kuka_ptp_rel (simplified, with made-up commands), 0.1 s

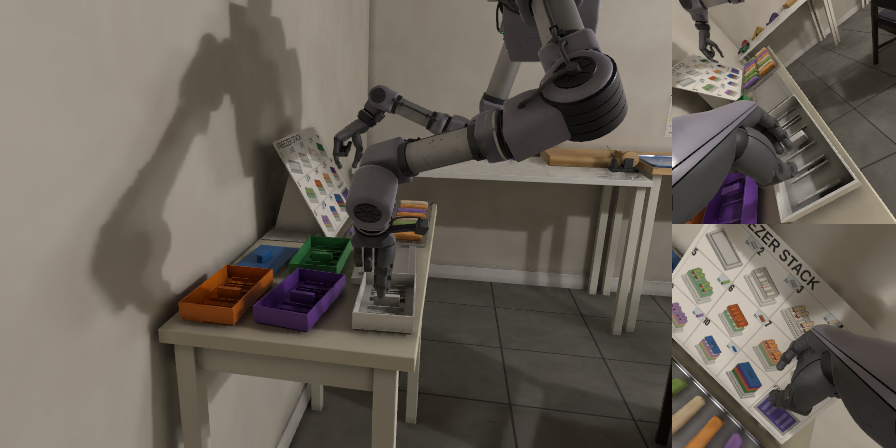R joints 8 6 105 16 -77 -15, 517 -270 163, 0 0 -100, 95 30 0, 16, tips 15 24 124, 22 68 126, 5 43 75, -11 40 66, -27 38 60. L joints -29 53 106 87 -62 -84, 252 400 65, 0 0 -100, -15 99 0, 20, tips 15 -29 125, 22 -65 126, 5 -64 125, -11 -40 66, -27 -38 59. Torso joints 718. Base. Camera 63 1286 455, 29 -91 -29, -95 -30 0

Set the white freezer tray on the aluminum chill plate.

R: GRIP(16.5)
L: PTP_REL {A1 0.34, A2 -1.61, A3 0.39, A4 -1.72, A5 -0.83, A6 0.58}
L: GRIP(20.9)
